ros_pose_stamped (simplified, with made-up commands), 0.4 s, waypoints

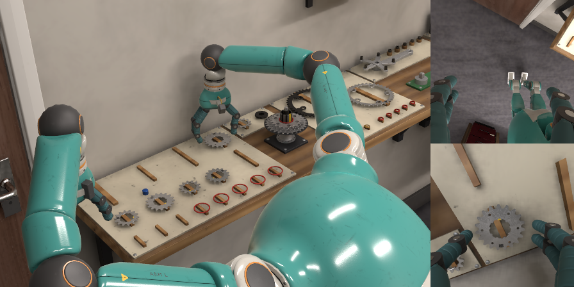R 552 -484 877, 2 2 -100, 67 74 2, 87, tips 0 -53 146, 12 52 147, -12 52 147. L 399 252 1105, 0 0 -100, 0 -100 0, 126, tips 0 75 145, 12 -74 147, -12 -74 147. Base. Camera -331 964 1913, 44 -72 -53, -87 -50 -5
right_pose: {position: {x: 0.5521, y: -0.4837, z: 0.8771}, orientation: {x: 0.362, y: 0.932, z: 0.012, w: 0.004}}
right_gripper: {position: 0.0874}
right_thumb: {thumb_x: 0.0000, thumb_y: -0.0529, thumb_z: 0.1456}
right_index: {index_x: 0.0115, index_y: 0.0515, index_z: 0.1466}
right_middle: {middle_x: -0.0115, middle_y: 0.0517, middle_z: 0.1470}
left_pose: {position: {x: 0.3991, y: 0.2524, z: 1.1051}, orientation: {x: 1.000, y: 0.000, z: 0.000, w: 0.000}}
left_gripper: {position: 0.1261}
left_thumb: {thumb_x: 0.0000, thumb_y: 0.0751, thumb_z: 0.1454}
left_index: {index_x: 0.0115, index_y: -0.0741, index_z: 0.1465}
left_middle: {middle_x: -0.0115, middle_y: -0.0741, middle_z: 0.1465}
base: {forward: 0.0000, left: 0.0000, turn_left: 0.000}

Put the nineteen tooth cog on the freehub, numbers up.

right_pose: {position: {x: 0.5519, y: -0.4835, z: 0.8604}, orientation: {x: 0.359, y: 0.933, z: 0.010, w: 0.005}}
right_gripper: {position: 0.0887}
right_index: {index_x: 0.0115, index_y: 0.0519, index_z: 0.1471}
right_middle: {middle_x: -0.0115, middle_y: 0.0521, middle_z: 0.1470}
base: {forward: 0.0001, left: 0.0003, turn_left: 0.000}
